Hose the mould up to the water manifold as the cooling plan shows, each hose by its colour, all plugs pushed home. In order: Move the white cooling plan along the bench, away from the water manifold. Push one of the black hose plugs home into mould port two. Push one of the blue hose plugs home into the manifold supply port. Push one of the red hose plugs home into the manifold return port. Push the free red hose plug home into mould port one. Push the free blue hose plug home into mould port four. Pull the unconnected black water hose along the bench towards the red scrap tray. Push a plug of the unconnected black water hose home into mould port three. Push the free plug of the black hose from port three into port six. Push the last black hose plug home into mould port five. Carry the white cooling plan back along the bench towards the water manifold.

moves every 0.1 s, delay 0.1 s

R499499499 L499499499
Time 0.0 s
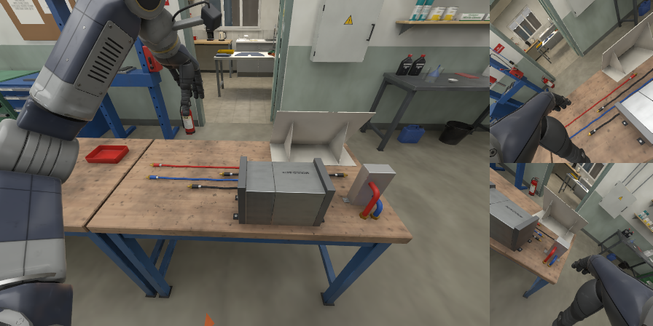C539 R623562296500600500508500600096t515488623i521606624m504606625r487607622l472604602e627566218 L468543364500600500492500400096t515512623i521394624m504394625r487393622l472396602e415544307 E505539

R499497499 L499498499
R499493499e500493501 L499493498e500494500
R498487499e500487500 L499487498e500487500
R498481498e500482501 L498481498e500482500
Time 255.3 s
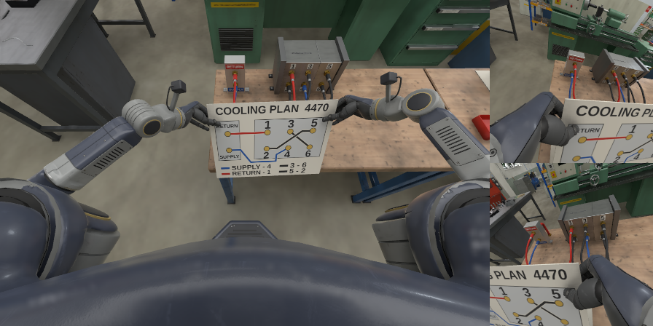C566 R569626346426566489511527596000t516540624i522552626m504551624r488551621l472549609e623581250 L477626342575566497521473406000t515459624i516447625m505447626r488448620l472450609e387593264 E500566

R500499499
R500499501 L499499500i501517493
R500499506 L499499506e499496506
R500499511502500499500 L499499512501499500500i497519491e500495510
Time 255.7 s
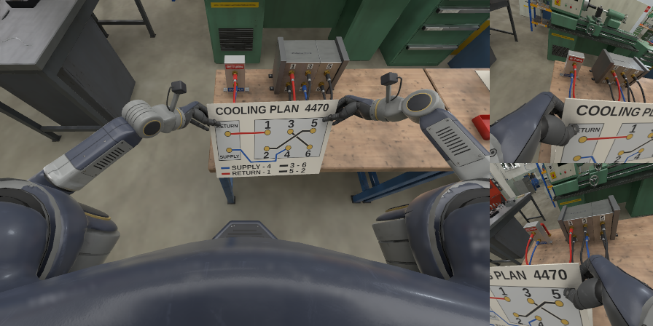C566 R569626347425566490511527596000t516540624i520552626m504551625r488551621l472549609e623581250 L477626342575566498520474406000t517459624i523447626m505447626r487448620l472450609e387593264 E500566

R499499517 L499499517502499500500t500473487i491522489r501504498
R499499520502501500500 L499499519502500500500i494521489
R500499518 L499499517i499517492
R500499514 L499499513
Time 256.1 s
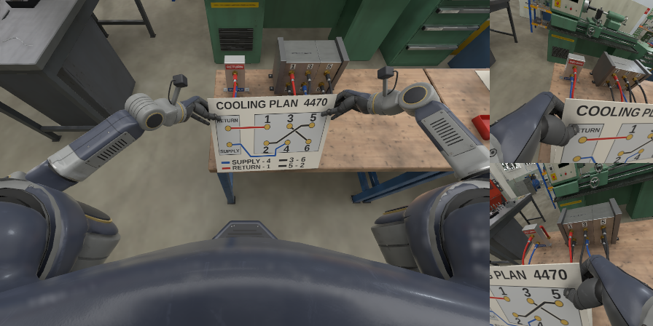C566 R569626352426566490511526596000t516540624i520552626m504551625r488551621l472549609e622582256 L477626348575566499521475405000t516459624i520447626m505448625r488448619l472450609e387592270 E500566

R500500508500501499500 L499500508500499501500
R500501504499501499500t504528487i499481491 L499501504498499501500
R500502502 L499501501i498518491r501503498
hold
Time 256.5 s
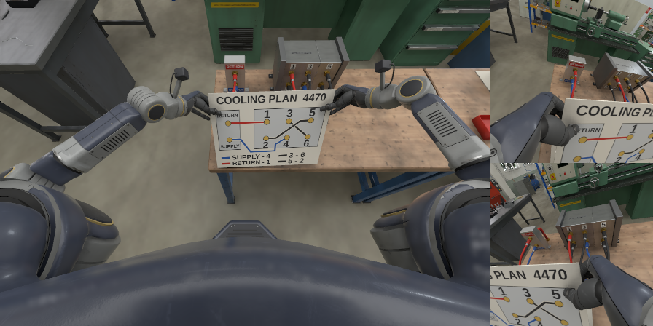C566 R569626358426566490511526596000t516539624i520552625m504551625r488551621l472549609e621582261 L477626354575566498521474406000t516459624i522447626m505448626r488448619l472450609e389591273 E500566

hold
R500500500
Li499518492r500502499
R500500500
L499501500
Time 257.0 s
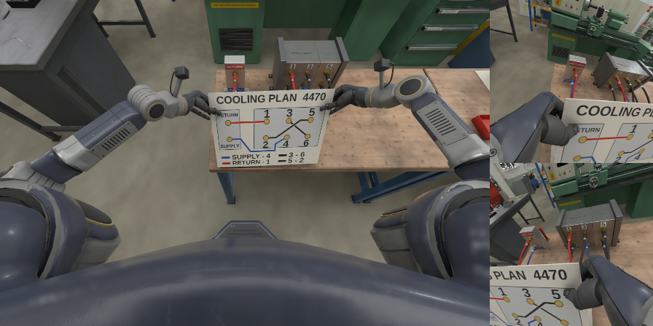C566 R569626358426566490511527596000t516539624i521552625m504551625r488551621l472549609e621582262 L477626354575566498521473406000t516459624i521447625m505448626r489447619l472450609e389591274 E500566

R500499499 Li503515493
hold
Li501517493
Lt500473487i497519491m500507496
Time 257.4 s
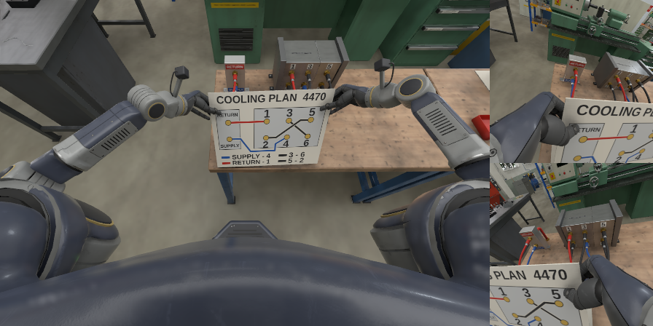C566 R569626358426566490512527596000t516539624i521552626m504551625r488551621l472549609e621581261 L477626354575566498521473406000t517459624i521447625m505447626r488447619l472450609e389591274 E500566

Rt503527487i499482491r500499500 Lt499475488m500506497r500502499
R499500499500500500500t501513495i499491496m500497498 L500500499500500500500t499487495i498509496m500503498r500501500
Rt500499500i501500500m500501500r500500499 Lt501500500i502500500m500499500r500499500
R500500500t500498500i501501500m500501500r500501500l500502500 Lt501502500i502498500m500498500r500498500l500498500
Rt500498500i500503500m500503500r500503500l500504500 Lt500503500i501497500m500497500r500497500l500496500
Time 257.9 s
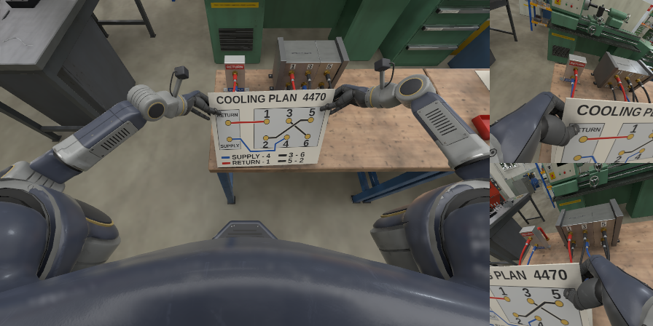C566 R569626358426566490511527596000t515538624i520553626m504552625r487551621l472549609e621581261 L477626354575566497521473406000t518460624i522446626m505447626r488446620l472450609e388591274 E500566

Rt500497500i500504500m500504500r500504500l500505500 Lt500503500i501496500m500496500r500496500l500495500
Rt500493500i500510500m500510500r500510500l499511500 Lt499508500i500491500m500491500r500491501l499488500
Rt500488500i500512500m500513500r500510500l499514500 Lt498513500i499489500m500489500r500488502l500487500
Rt500488499r500511501 Lt497513500i498492500r500492501
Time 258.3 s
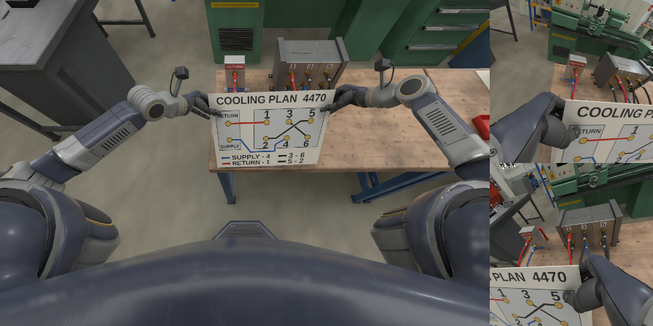C566 R569626358426566490511527596010t515532624i521558626m504557625r487557621l472556609e621581261 L477626354575567497521473406010t517466624i524441626m505441625r488441620l472443609e388591274 E500566

Rl500508500 Lt498505500i498496500r499496501l501492500
Rt500498500l501505500 Lt499499500
Rt500502500 Lm499499500
Rt500504501
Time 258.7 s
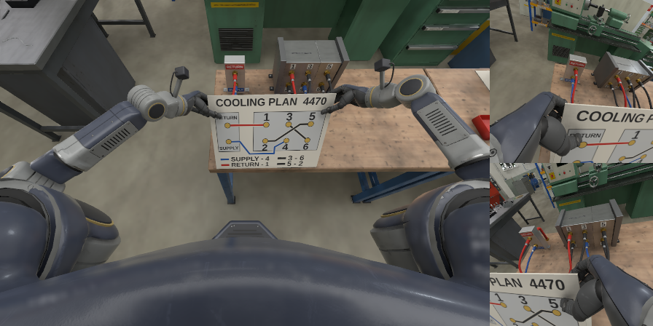C566 R569626358426566490511527596032t515520624i521567626m504567625r487567622l472569609e621582261 L477626354575567497521473406028t515476624i521433626m505433626r487432621l473431609e389591273 E500566

hold
Rt500504500
Rt500504500
Rt500504499
R502498501t500504499 L497498500
R507496503t500505499 L492495502
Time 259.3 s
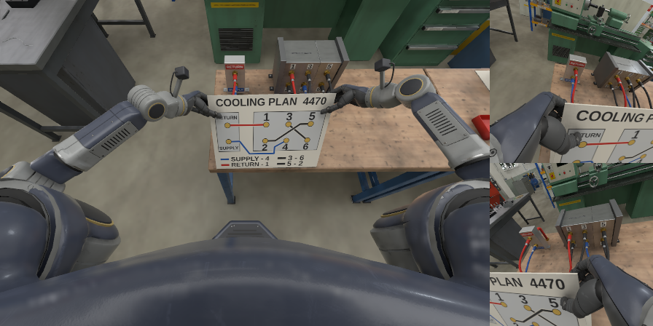C566 R569626358426566490511527596029t515523625i521567626m504567625r487568622l472570609e621581261 L477626354575567497521473406027t515474624i521433626m504432626r487432622l473430609e388591274 E500566

R512491506 L486489504500500499500
R517486507499500500500 L482484505499500499500
R519478505498500500500 L479478503498500500500
R521470503497500500500e505479508 L477470501497500500500e489478499
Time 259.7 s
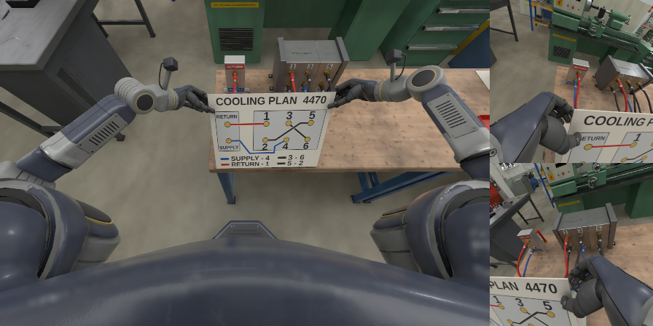C566 R574622360426566490511528595028t515525624i521567626m504567625r487568622l472570609e621580263 L472622355575566497521472406027t515474624i521433626m504432626r487432622l473430609e386588273 E500566

R520466500496500500500 L479466497496501499500e489476499
R516467496495500500500t500501500 L483467495495501499500e491478500
R511471495496500500500t500499500 L487472494496500500500
R508477496496500500500 L490477495497500500500
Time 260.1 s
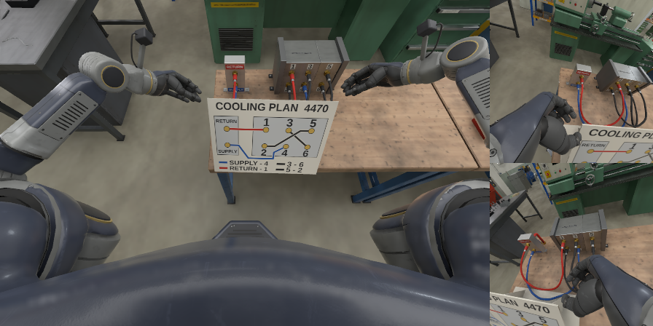C566 R583607360426565486512534593025t515528624i521567626m504567625r487568622l472570609e624571264 L463607355575565493520466408027t515474624i521433626m504432626r487432622l473430609e382578271 E500566

R505485497 L494485496
L497494498499500500500
hold
hold
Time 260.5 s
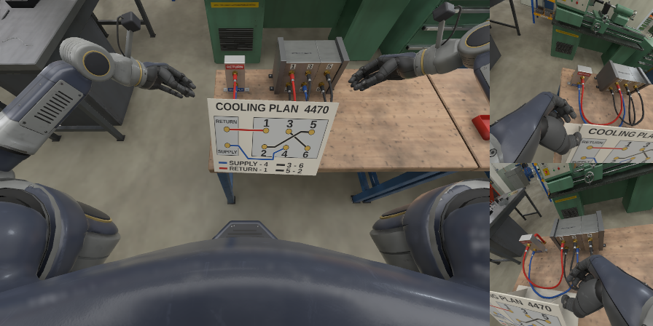C566 R585602360426565484512536592026t515526624i521567626m504567625r487568622l472570609e624566265 L460602354575565491521464409027t515474624i521433626m504432626r487432622l473430609e380575271 E500566

L500500499
hold
R499500498 L500501498
R499506494 L500507496500501500500
R500513490500501499500 L499513494
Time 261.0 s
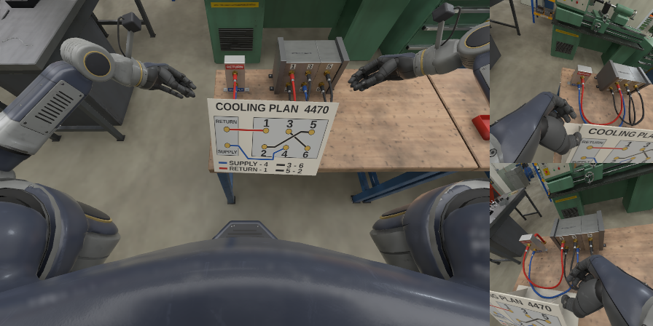C566 R585603360426565484512536592026t515526624i521567626m504567625r487568622l472570609e624567265 L461603353575565491520464409027t515474624i521433626m504432626r487432622l473430609e380575271 E500566

R500519486 L499519492500501499500
R499523483500501500500e501511484 L500524490500502499500e501512491
R499529479500502500500e501513479 L500531488500502500500
R499534476500503500500 L499536487500502500500
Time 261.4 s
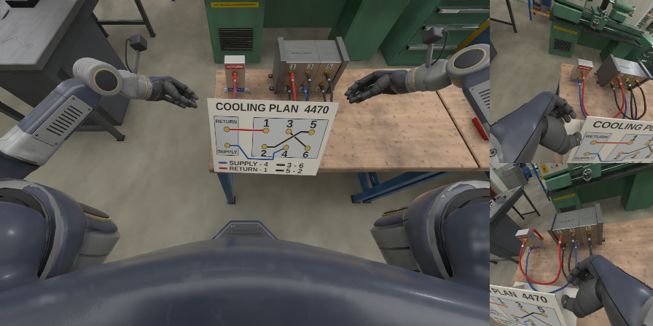C566 R585612354426565485513536592026t515526624i521567626m504567625r487568622l472570609e625571259 L461612350576565489518463409027t515474624i521433626m504432626r487432622l473430609e381579268 E500566

R499538474500503500500 L499540485500503500500
R499541472500502500500 L499543484500503501500
R499542471500502500500e493521473 L499544484500503500500e507519484
R497541472500503500500e492518474 L502543484500503500500e507517486
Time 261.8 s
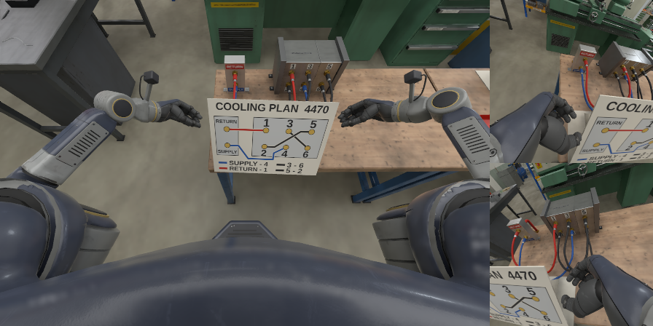C566 R585627344425565488517537592026t515526624i521567626m504567625r487568622l472570609e623580248 L460628345575565486515463408027t515474624i521433626m504432626r487432622l473430609e383589261 E500566

R490539475 L510538483e509517490
R481535478500501499500 L519533483e510517494
R476528483 L524526485500501500500
R474521487 L524520487
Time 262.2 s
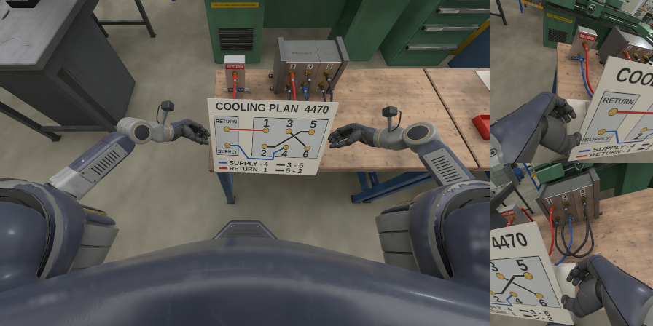C566 R579646333425565490520536591026t515526624i521567626m504567625r487568622l472570609e619588237 L466646337575565483512463408027t515474624i521433626m504432626r487432622l473430609e387596256 E500566

R476516491500500500500 L521515490
R481513493t500503500i500497500m500497500r500497500l500497500 L517511491t500499500i500501500m500501500r500503500l500503500
R487509494t501507499i500495499m500498500 L512508493t501491498i499505499m500503499
R490506495t500502500i500498500m500498500 L507505495t500497500i500503500m500503500
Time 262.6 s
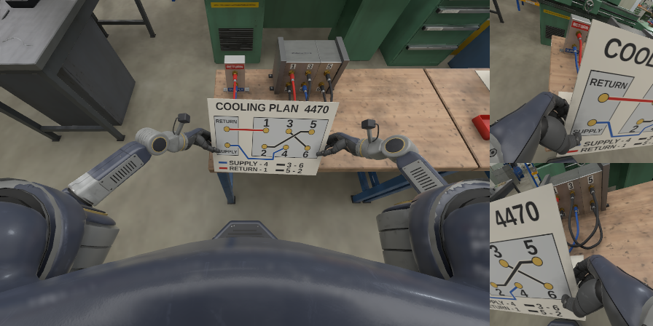C566 R570653329425565490520536591023t515528624i521566626m504566625r487566622l472569609e616593235 L475653333575564483511463408025t515473624i521433626m504433625r487434622l473432609e391602255 E500566

Rt500507498i500495499m500498499 L503503497t501490498i500506499m500503499
Rt501516495i500491497m501495498 Lt500503501i500499500m501500500
Rt500501500i500499500m500499500 Lt499503501i500499500m501500500
Rt500503500i500498500m500498500r500494500l500494500 Lt499500501i500503500m500504500r500505500l500505500
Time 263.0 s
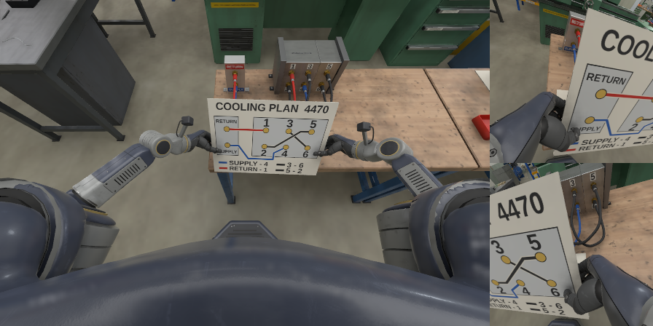C566 R568654329425565490520536591009t516537622i521559624m504563624r487565622l472567609e616594234 L476654333575564483511463408014t516466623i521438625m504436625r487435622l473433609e392603255 E500566

Rt501510496i500495498m500497499 Li500504500
Rt503522490i500487495m500493497r500494500l500494500 L500499499t500495500i500504500m500504500r500505500l500505500
Rt502520491m500494498 Lt500496500i500504500m500504500r500505500l500506500
Rt502516493i499489496m500496499r500498500l500498500 Lt500496500i500504500m500504500r500505500l500506500
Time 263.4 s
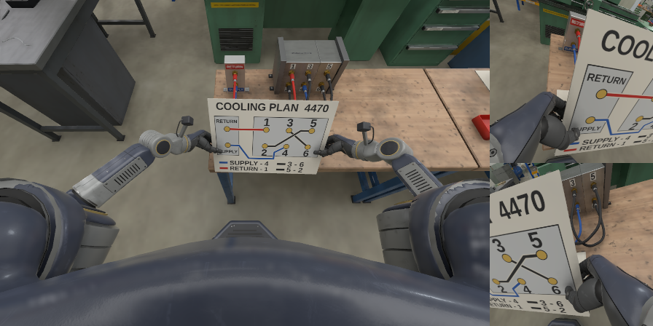C566 R568654329425565490520537591000t516544620i521556623m504558622r487558622l472561609e616594234 L476654333575564483511463408010t515466624i521441625m504440625r487441622l473439609e392603255 E500566

Rt502516493i499488496m500496500r500498500l500498500 Lt500496500i500504500m500504500r500505500l500506500
Rt502517492i499487495m500495499r501495498l500497500 Lt500496500i500504500m500504500r500505500l500505500
Rt502518492i499486495r501495498 Lt500501500i500504500m500504500r500504500
Rm501494498l500498500 Lt500501500i500505500m500505500
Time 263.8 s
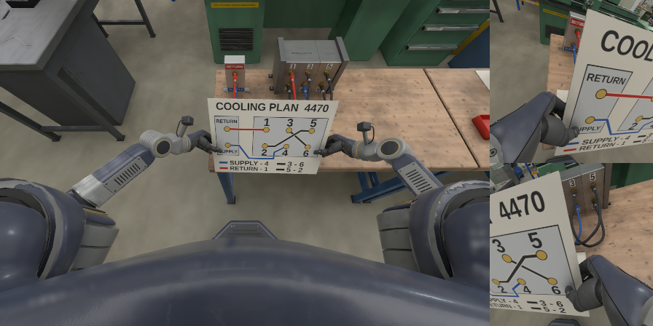C566 R568654329425566490520536591000t516544621i520556624m504557624r488557622l472557609e616594234 L476654333575564483511463408002t515463625i521446625m504445625r487447622l473446610e392603255 E500566

Rt502519491i500486494l500498500 Lt501492498i500503499m500500499l500502500
Rt502520491i500485494 Lt502479493i499507496m500502498r501503499
Rm500494498 Lt504469487i499512494m500505497r501505498
Lt504469485i499514493m500506497
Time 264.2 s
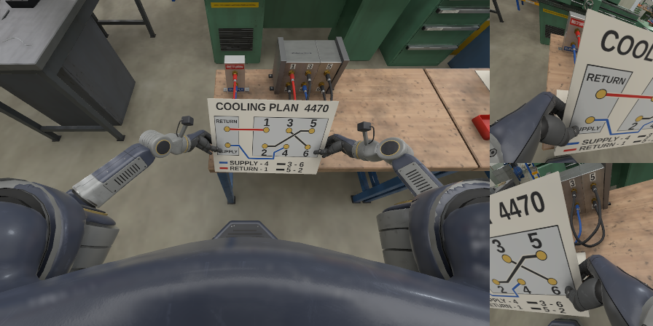C566 R568654329425565490520536591000t516543621i520555624m504556624r488557622l472555609e616594234 L476654333575564483511463408000t515461624i521448625m504447624r487447622l473448610e392603255 E500566

Li499515493m501508496r501506497l500501500
Lr501507497
R500500501 L501500502500499500500
R501500504 L502499504m500507497r501506497
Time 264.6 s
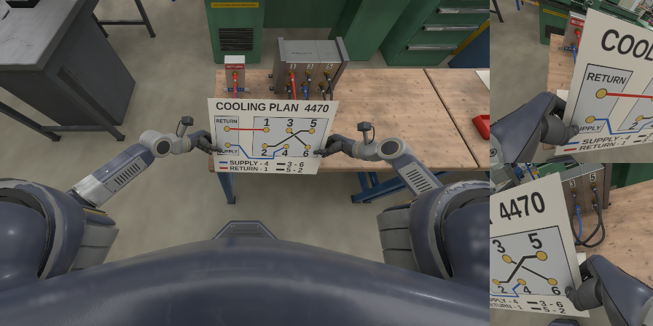C566 R568654329425565490520536591000t516543622i519555624m504556624r488556622l472555609e616594234 L476654333574565483511463408000t516460624i527449625m505448624r487448622l473449610e392603255 E500566

R503501507500499500500 L504499505500499500500
R504500510t503521490r500498499 L505499506
R505501511 L505499506500499500500i493515492
R505501512500499500500 L505500506
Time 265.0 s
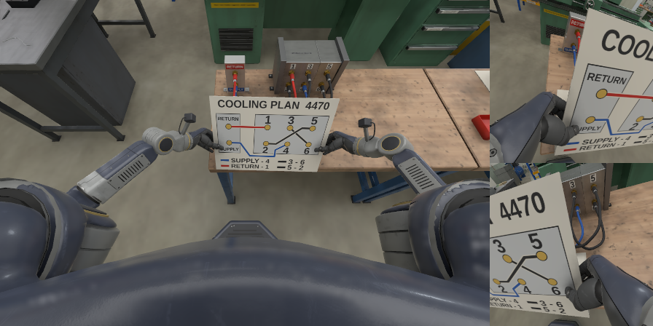C566 R570654332425565489519536591000t515543622i519555624m504555624r488556621l472555609e616594238 L478654336574565484512463408000t516460624i526448625m504448625r487448622l473449610e393604257 E500566

R504500511e502497514 L504500507500498500500
R504500510 L504500507i503513494
R503500508 L503501506
R502500505 L502500504
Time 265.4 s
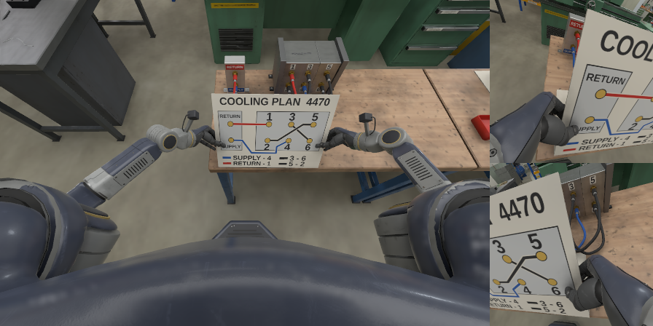C566 R571654337425565488518537591000t515543622i519555624m504555624r488556621l472555609e616594243 L480654339575564485513463408000t515460624i518448624m504448625r487447622l473449610e395606260 E500566

R501500502500499499500 L501500501
hold
R500501500500500500500m500494497r500499500
hold
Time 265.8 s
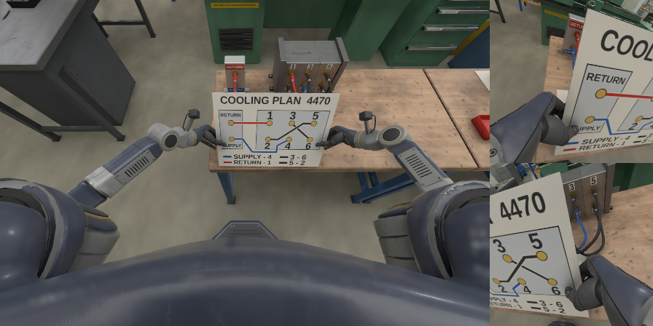C566 R572654338425566488517536592000t515543622i519555624m504555624r488556621l472555609e617594244 L480654339575565485513463408000t515460624i520448624m504447625r487447622l473449610e395606261 E500566

hold
R500500500
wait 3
Rt503518492i501488495m501495497 Lt503477489i500512495m501506496r501506498
Rt501507497i501495498m500498499 Lt501491497i500505499m500503499r501502499
Rt500499500i500501500m500501500r500501500l500501500 Lt500501500i500499500m500499500r500499500l500499500
Rt500498500i499502500m500502500r500502500l500502500 Lt500502500i500498500m500498500r500498500l500498500
Rt500498500i499503500m500503500r500504500l500504500 Lt500502500i500497500m500497500r500497500l500496500
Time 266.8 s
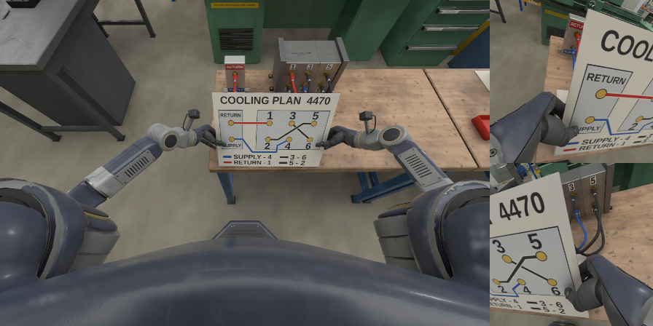C566 R572654338425565488517537592000t515540622i519556624m503556624r488557622l472556609e617594244 L480654339575565485513463408001t515462624i520447625m504446625r487446622l473449610e395606261 E500566

Rt500497500i499504500m500505500r500505500l500505500 Lt500503500i500496500m500496500r500496500l500495500
Rt500487501i500511501m500511501r500511500l500512500 Lt500511500i500488500m500488500r501491499l499484500
Rt500484502i501510501m500510501r500510500l500511500 Lt500513500i501487500m500487500r500486499l500487500
Rt500489502i502507501l500509500 Lt500509500r500490500
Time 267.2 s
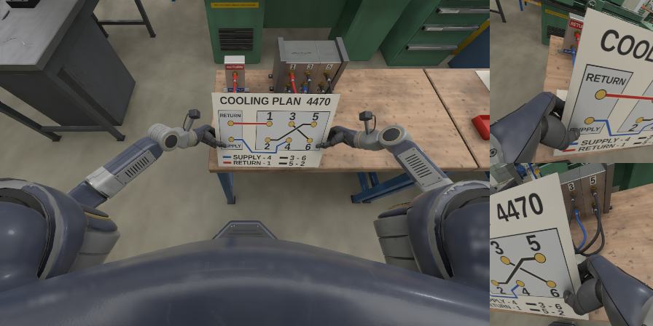C566 R572654338425565488517537591012t515535623i518561625m503562624r488563622l472563609e616594244 L480654339575565485514463408011t515467624i520441625m504440625r487441622l472441610e395606261 E500566

Rt500495501i502503500 Lr500494500l500493499
hold
Rt500501500 Ll500497500
hold
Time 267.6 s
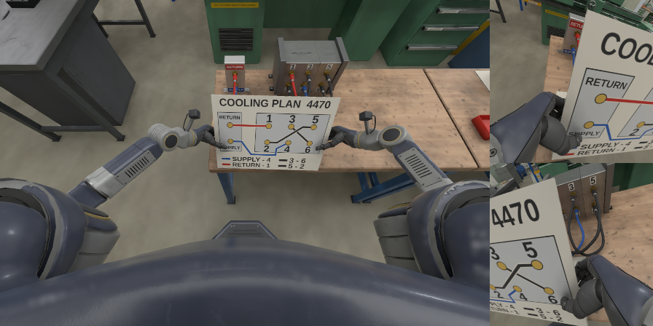C566 R572654338425565488517537592031t515523624i521569625m503569625r488570622l472571609e616594244 L480654339575565485514463408030t515476624i521431625m504431625r487430621l472428609e395606261 E500566

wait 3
Rt500501500
hold
R500499499
R503497501t500502499 L496497501500499500500
R508495504500501500500 L492494504501499501500
R513491507 L486490506
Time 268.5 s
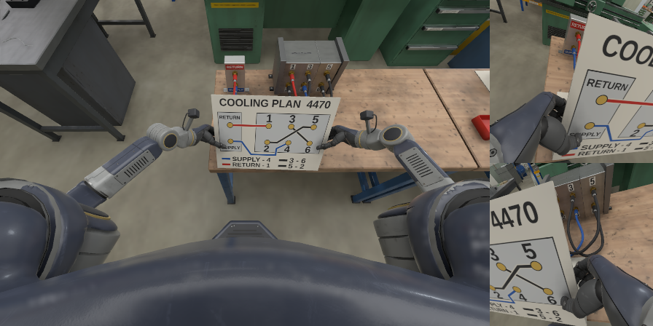C566 R573653338425565488517537591030t515524624i521569625m503569625r488570622l472571609e617594244 L479654340575565486515463408030t515476624i521431625m504431625r487430621l472428609e395606261 E500566

R518486508 L481486507
R524482509 L476482509
R527478510t500504500 L473479510
R528470505e509483505 L471471506e485481499
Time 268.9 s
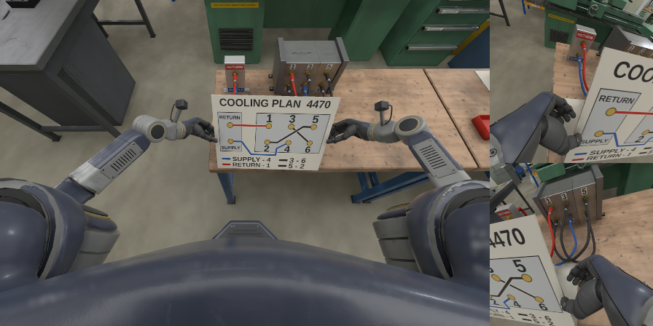C566 R582647342425565489518537591030t515524624i521569625m503569625r488570622l472571609e618592246 L470647344574565486515464408030t515476624i521431625m504431625r487430621l472428609e392602261 E500566

R527462499t500500501e511478499 L472462500e483478495
R525458493e510478494 L475457494e484478491
R521458490e509479492 L479458490e486480490
R518462490e507482493 L482462490e488483492
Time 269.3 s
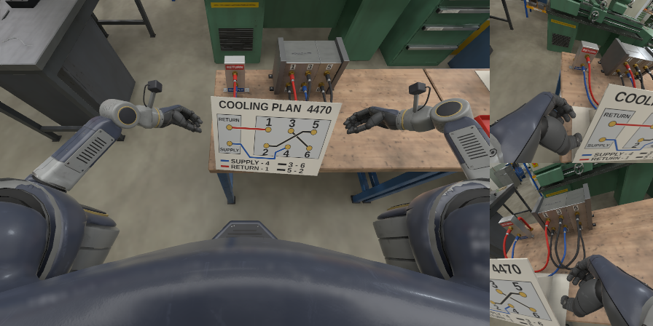C566 R593631341425565489518537591029t515525625i521569625m503569625r488570622l472571609e622583245 L459631343574566486515464408030t515476624i521431625m504431625r487430621l472428609e385593258 E500566

R515467492e506485495 L484468493e491485493
R512474494e504487497 L487474495
R509479495e503489498 L490479496
R506488497 L494488497
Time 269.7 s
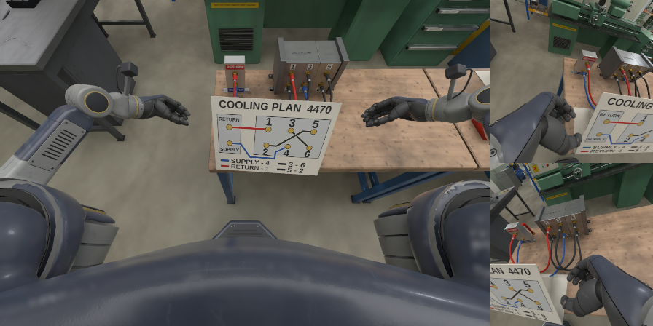C566 R599619339425565489518537591029t515525625i521569625m503569625r488570622l472571609e625576243 L453619341574566486515464408030t515476624i521431625m504431625r487430621l472428609e380586255 E500566

R502495498
hold
R499500499
hold
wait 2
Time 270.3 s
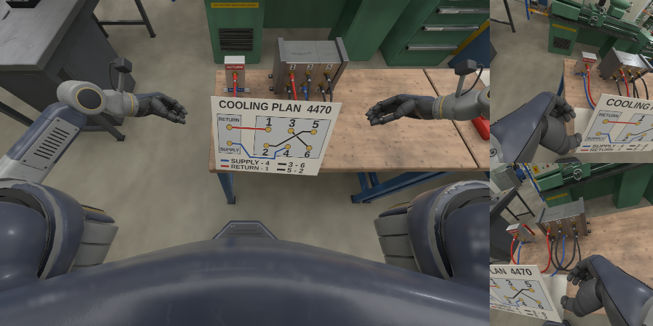C566 R601616338425565488518537591029t515525625i521569625m503569625r488570622l472571609e625575242 L452616340574565486515464408030t515476624i521431625m504431625r487430621l473428609e380585254 E500566

R500500499
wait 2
L500503505498497498500
L501507511496494496500
L502511517494492495500
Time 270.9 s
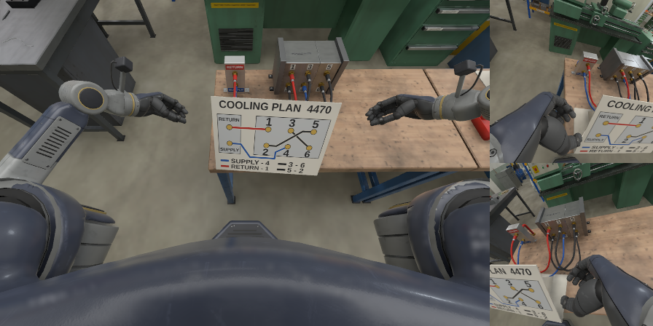C566 R601616338425565488518537591029t515525625i521569625m503569625r488570622l472571609e625575242 L452617342576564487517461409030t515476624i521431625m504431625r487430621l472428609e380585255 E500566

L503515522493491494500
L504519528491488492500
L504521532489486491500e511508526
L505523535488484490500e513507528
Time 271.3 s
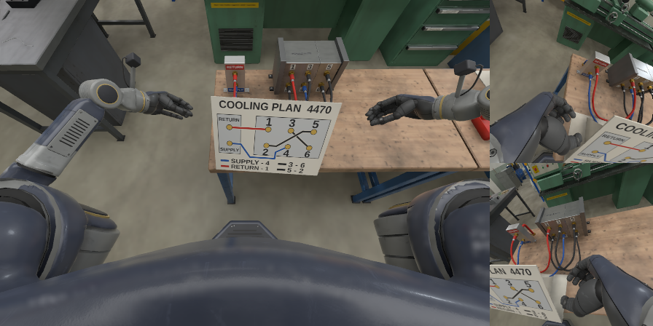C566 R601616338425565488518537591029t515525625i521569625m503569625r488570622l472571609e625575242 L453623352583556491524451417030t515476624i521431625m504431625r487430621l472428609e383589262 E500566

L507525537488483490500e516509529
L513528537488483490500e520511531
L519529536489484490500e524510533
L526530533490486491500e527510532
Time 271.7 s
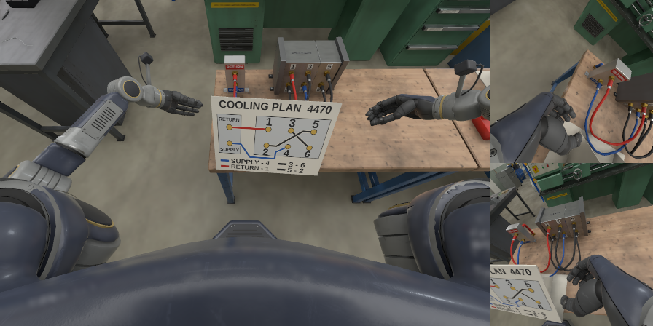C566 R601616338425565488518537591029t515525625i521569625m503569625r488570622l472571609e625575242 L458633368591542503533432435030t515476624i521431625m504431625r487430621l473428609e390592275 E500566

L532531530491487492500e530509532
L536531526492488493500
L537528524493490494500
L536523519495492496500
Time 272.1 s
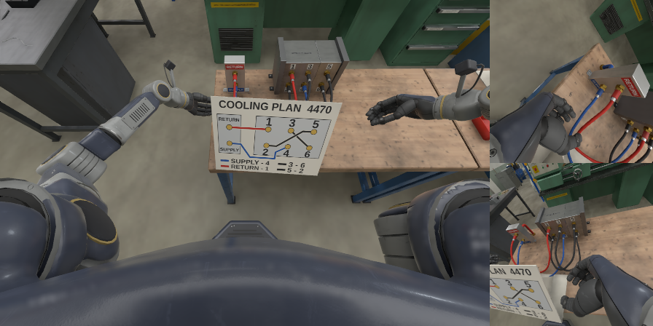C566 R601616338425565488518537591029t515525625i521569625m503569625r488570622l472571609e625575242 L473648384594530516534418454030t515476624i521431625m504431625r488430621l473428609e403597288 E500566

L534518514497495498500
L529512509499497499500
L524508506
L517504503
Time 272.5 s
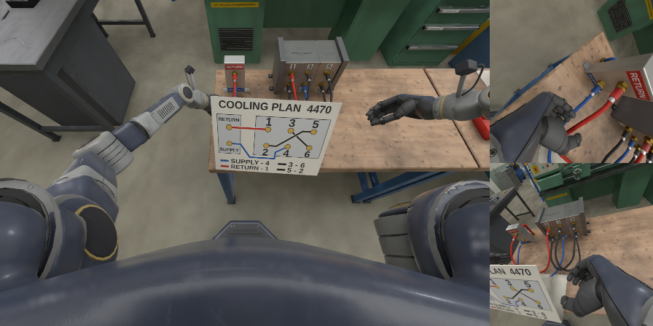C566 R601616338425565488518537591029t515525625i521569625m503569625r488570622l472571609e625575242 L487655390594527521534415459030t515476624i521431625m504431625r487430621l473428609e416599297 E500566

L511502501e510496508
L505501500e505496505
L501499500
L499494499
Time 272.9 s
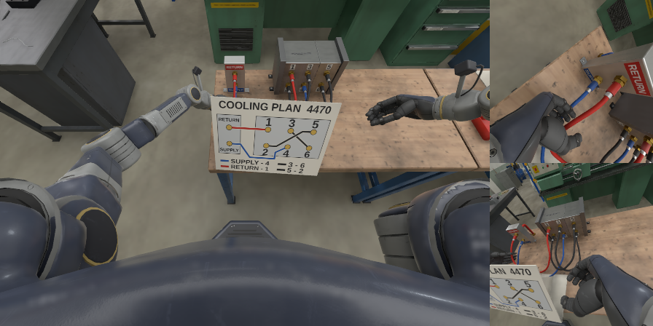C566 R601616338425565488518537591029t515525625i521569625m503569625r488570622l472571609e625575242 L492657391594528521534415459030t515476624i521431625m504431625r488430621l473428609e421598300 E500566

L499487499
L499482498
L498479498
L498479499
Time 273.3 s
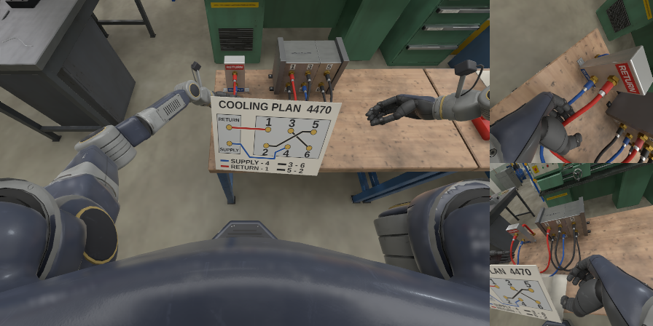C566 R601616338425565488518537591029t515525625i521569625m503569625r488570622l472571609e625575242 L492651391594528522534415459030t515476624i521431625m504431625r487430621l473428609e418597300 E500566

L499481499
L500484499i500500501
L500488499
L499493499
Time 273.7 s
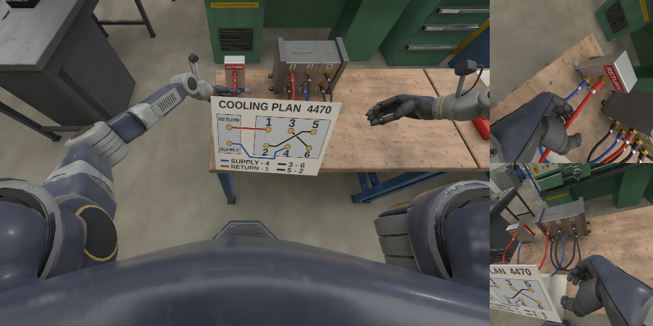C566 R601616338425565488518537591029t515525625i521569625m503569625r488570622l472571609e625575242 L492644391594528522535415459030t515476624i521430626m504431625r487430621l473428609e415594300 E500566

hold
L499503499
L499508499i501502499
L499513498e505503501
